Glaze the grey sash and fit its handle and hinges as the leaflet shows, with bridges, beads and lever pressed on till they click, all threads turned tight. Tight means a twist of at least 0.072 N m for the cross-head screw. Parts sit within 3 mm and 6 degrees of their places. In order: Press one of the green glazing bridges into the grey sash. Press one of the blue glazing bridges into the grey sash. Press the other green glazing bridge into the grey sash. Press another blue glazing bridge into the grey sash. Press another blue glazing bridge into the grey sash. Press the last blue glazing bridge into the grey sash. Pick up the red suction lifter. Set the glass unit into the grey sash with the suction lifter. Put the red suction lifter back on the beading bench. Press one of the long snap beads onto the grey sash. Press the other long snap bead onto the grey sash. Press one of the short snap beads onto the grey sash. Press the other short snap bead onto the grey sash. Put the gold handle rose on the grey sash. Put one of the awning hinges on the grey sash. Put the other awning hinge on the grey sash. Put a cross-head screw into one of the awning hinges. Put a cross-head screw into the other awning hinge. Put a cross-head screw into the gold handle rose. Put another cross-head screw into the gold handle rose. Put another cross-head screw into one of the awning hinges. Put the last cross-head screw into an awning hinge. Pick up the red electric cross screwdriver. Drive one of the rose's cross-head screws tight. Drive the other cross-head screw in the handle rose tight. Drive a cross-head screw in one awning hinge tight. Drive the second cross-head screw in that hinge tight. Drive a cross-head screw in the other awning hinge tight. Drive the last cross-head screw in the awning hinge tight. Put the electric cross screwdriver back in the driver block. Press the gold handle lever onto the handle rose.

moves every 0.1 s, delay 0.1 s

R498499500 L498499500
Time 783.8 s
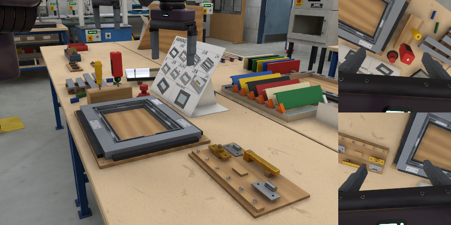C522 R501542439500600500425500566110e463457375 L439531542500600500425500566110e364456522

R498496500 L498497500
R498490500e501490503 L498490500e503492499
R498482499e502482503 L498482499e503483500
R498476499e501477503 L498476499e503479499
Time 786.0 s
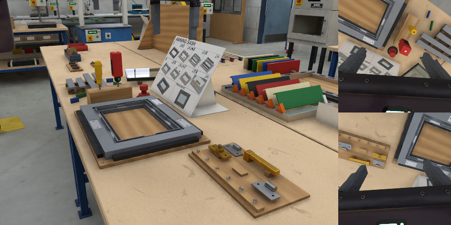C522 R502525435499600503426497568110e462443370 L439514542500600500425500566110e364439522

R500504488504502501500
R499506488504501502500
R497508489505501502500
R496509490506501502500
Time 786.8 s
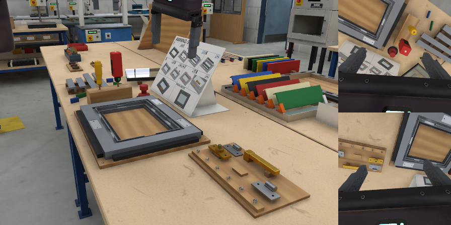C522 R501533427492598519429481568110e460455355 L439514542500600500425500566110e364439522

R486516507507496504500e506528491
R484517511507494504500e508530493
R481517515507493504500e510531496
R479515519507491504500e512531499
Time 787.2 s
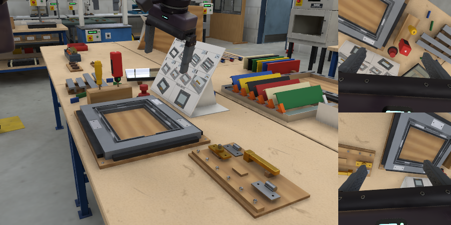C522 R496541430484594529426469560110e461467350 L439514542500600500425500566110e364439522

R478514522507490503500e513531503
R477513525507488502500e514528505
R475511527507487502500e516527510
R474508528506486501500e517523515
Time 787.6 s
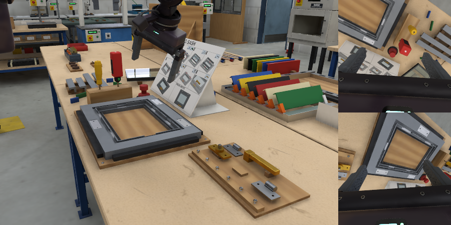C522 R487548440474590536420460544110e466480350 L439514542500600500425500566110e364439522

R473506528505484499500e519519519
R473505526504484498500
R474503525504484498500
R475502522503483497500e517508523 Le504501498
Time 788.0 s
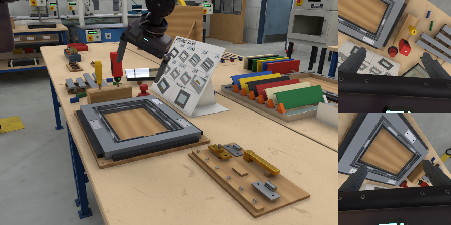C522 R476551452466587535412457521110e473488357 L439514542500600500425500566110e364439522

R477501519502483495500e516502524
R477500518502481493500e517497527 Le504501498
R481501514501482493500e514493525
R485501510500484492500e512490524
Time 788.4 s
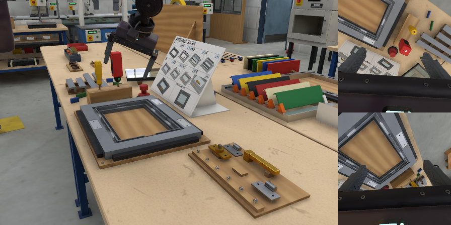C522 R466552461463588529407463495110e480489367 L439514542500600500425500566110e364439522

R488500507499485492500e510487524
R491500504498486492500e509485523
R495499501497487490500e508484520
R498499499497488490500e505481520
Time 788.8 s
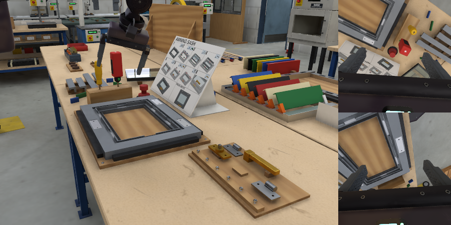C522 R461553464468593520407474473110e484484377 L439514542500600500425500566110e364439522

R501499498497489491500e503480518
R503499497497490491500e502480515
R505498495497491491500e500481514
R506498494497492491500e499482512
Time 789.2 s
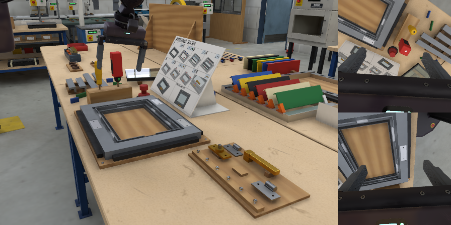C522 R462553463480597511411486458110e486476383 L439514542500600500425500566110e364439522

R507497494497494492500e498483511
R507497494497495493500e497483510
R507497495497495493500e497484510
R506497495497496494500e498487508
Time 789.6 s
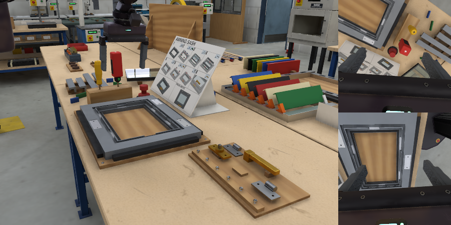C522 R466552461491600504414495449110e485468387 L439514542500600500425500566110e364439522

R505497495498497495500e498490506
R504497496498498496500e498491505
R502497497e498494506
R501498499499500499500
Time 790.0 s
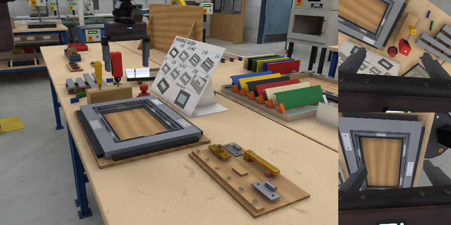C522 R469551459499600501417499445110e484463388 L439514542500600500425500566110e364439522

R500499499500500499500
hold
hold
R498499500
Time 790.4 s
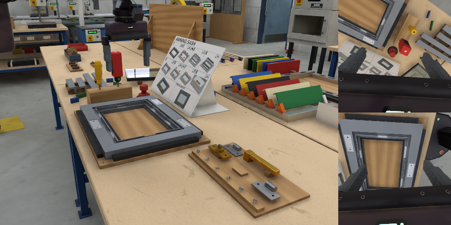C522 R470551459500600500417500445110e483463388 L439514542500600500425500566110e364439522

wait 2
R497498500
R496498500
R497499500
hold
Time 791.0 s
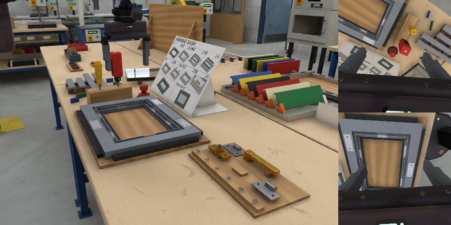C522 R469550459500600500417500445110e483462389 L439514542500600500425500566110e364439522

hold
L493509504500500500460
L486520509500500500460
L478531515500499499460
L473539520
